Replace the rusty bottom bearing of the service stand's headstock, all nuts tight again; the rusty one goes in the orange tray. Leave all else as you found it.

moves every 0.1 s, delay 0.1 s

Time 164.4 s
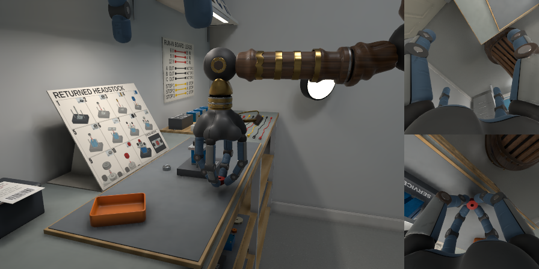C513 R511569421501600501456501410023t500480678i522500679m501522679r480500679e613488403 L471488312500600500514500599195t500610679i610500679m500390679r390500679e551429377

R501504499t500503498i487502494m502488494r509503496
Rt500502499i489502495m502490496r507503497
hold
Ri488502494m501488494
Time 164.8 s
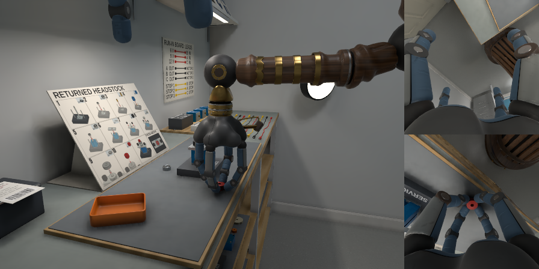C513 R511572421501600500456501410023t500479678i522500679m501522679r480500679e612488403 L471488312500600500514500599195t500610679i610500679m500390679r390500679e551429377

Rt500502499i491502495m501491495r505502497
Rt500501500i497501499m500497499r502501499
Rt500499500i501500500m500501500r499500500
Rt500499500i501500500m500501500r499500500
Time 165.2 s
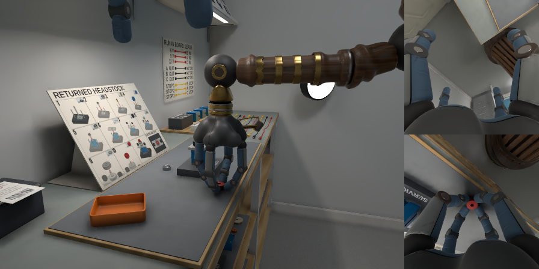C513 R511572421500600500456501410024t500479678i522499679m501523679r479500679e612488403 L471488312500600500514500599195t500610679i610500679m500390679r390500679e551429377

Rt500498500i502500500m500502500r498500500
Rt500497500i502500500m500502500r498500500
Rt500494500i506500500m500506500r493500500
Rt500489500i511500499m500510499r488500499
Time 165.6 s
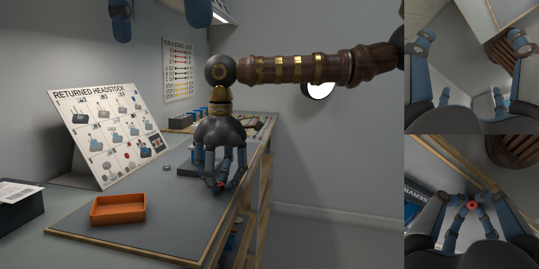C513 R511572421500600500456501410029t500476678i524499680m501525680r477500679e613488403 L471488312500600500514500599195t500610679i610500679m500390679r390500679e551429377

Rt500490500i511501499m500510499r489500499
Rr492500501
Rm499503500r496500500
Ri501500500r499500500
